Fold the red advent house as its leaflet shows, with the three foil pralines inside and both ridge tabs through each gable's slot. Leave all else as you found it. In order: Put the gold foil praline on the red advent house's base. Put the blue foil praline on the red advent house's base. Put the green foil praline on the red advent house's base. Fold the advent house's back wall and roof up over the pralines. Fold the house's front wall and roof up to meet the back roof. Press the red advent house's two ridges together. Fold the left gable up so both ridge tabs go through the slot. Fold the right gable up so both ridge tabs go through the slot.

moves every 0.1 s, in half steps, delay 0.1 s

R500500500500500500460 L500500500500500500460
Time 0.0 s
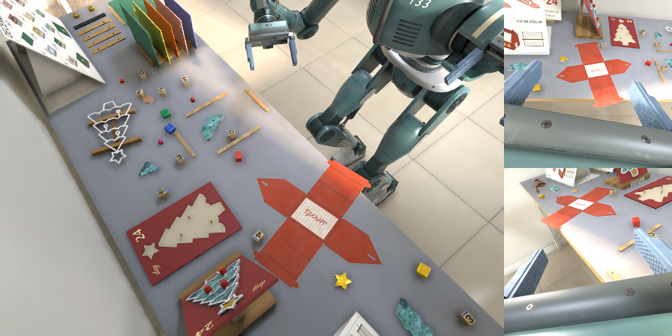C560 R505677433514525404401495485110e535714525 L591627353426550455452508587110e694641369

R494502501504504500460 L494506500502504498460
R484504505508510501460 L486516499502512496460
R467506509514518499460 L472534498505522490460
R451508516522528500460 L460550497507532487460
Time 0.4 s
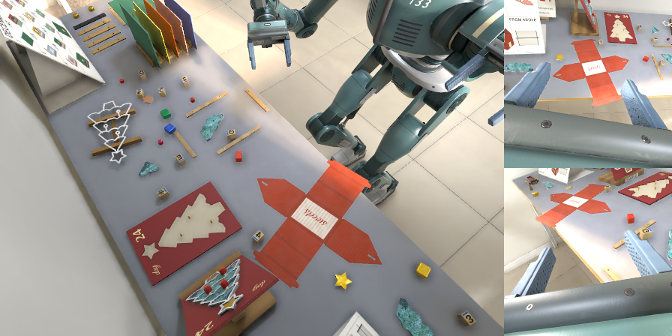C560 R503678433508529405401496490084e534714526 L589630353424552460458508590086e693641368

R442510525528536498467 L454566498507540483465
R439510533530540497500 L456578500508544481500
R442508541531540495500e463472511 L462586501506546478500
R450506550531540491500e463470509 L468592503504548478500
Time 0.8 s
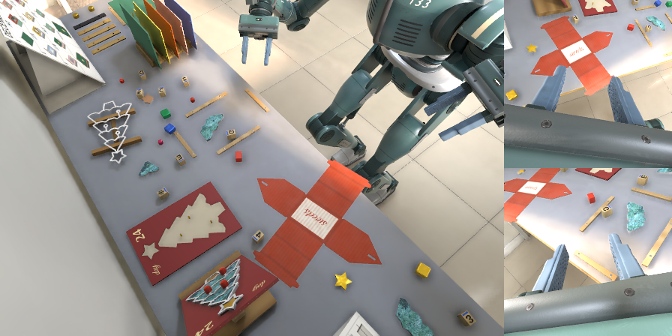C560 R490680440484549414401497517048e527708529 L579646353424564488489506599050e689642363

R459502557529542488500e463466513 L477594506502546480500
R469500564529542488500e463464515 L487596509500546478500
R481500565527540484500e462454525 L495594510498546478500
R488498569528540482500e460436543 L503594508496546480500
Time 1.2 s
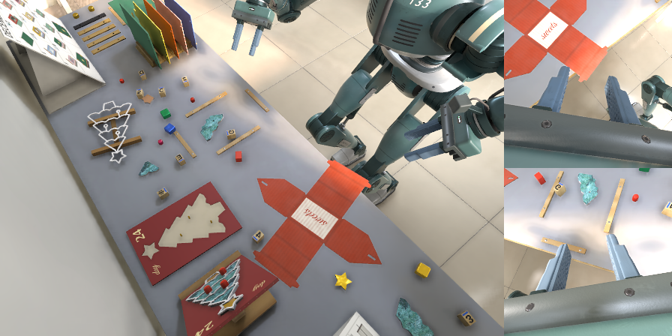C560 R482680453466568436411499546046e519701532 L575667354436576515526503597046e683642356

R499496566524538482500e464426551 L510588505494544479500
R505494561520534482500e472426550 L514580503494542481500
R506496547515526485500e481440537 L514564501495534486500
R506496529509516491500e490462523 L512544501495524490500
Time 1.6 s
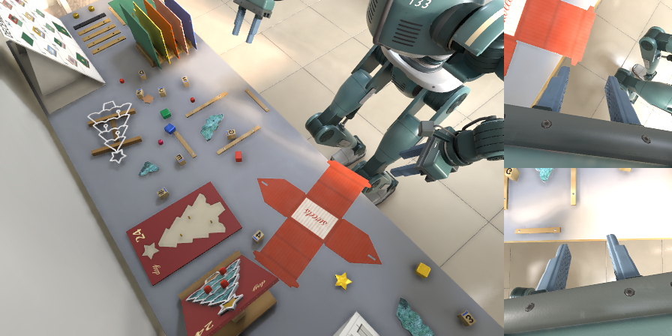C560 R482679466461582459427500569046e511686543 L577685356455584530556501583046e676642349

R505498512504508494500e495480512 L506524500497514494500
R502500504 L502508500
hold
hold
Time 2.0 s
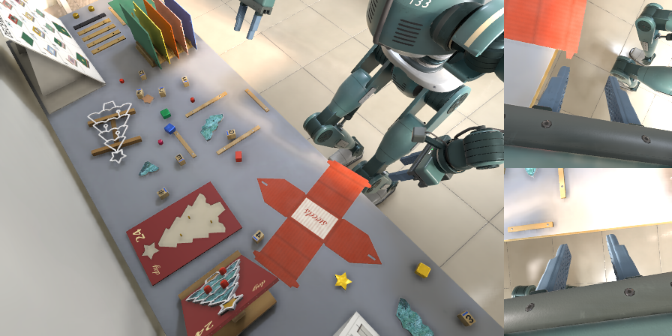C560 R482679469462585464431500572046e510681546 L578690356461586532563500577046e674643347

hold
B503502502
B510507508
B519514516
B527521523
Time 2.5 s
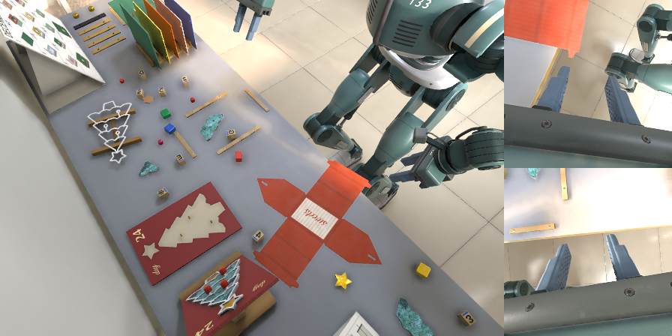C560 R482679466462585463430500572046e508681543 L579690354461587531562500578046e674643346

B535527529
B540531534
B543533537
B545535538
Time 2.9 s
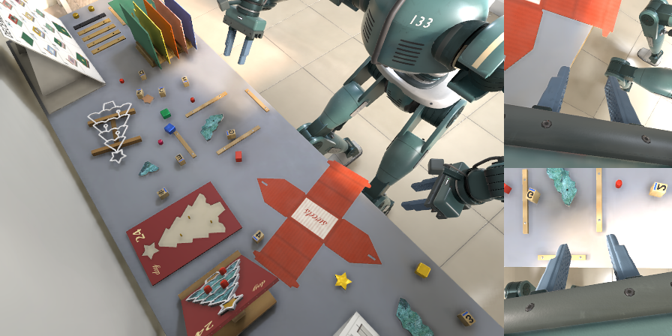C560 R476679438466585460424500565046e496681517 L582690334458587528555500583046e678643335

B544534537
B540531535
B536528531
B530523526
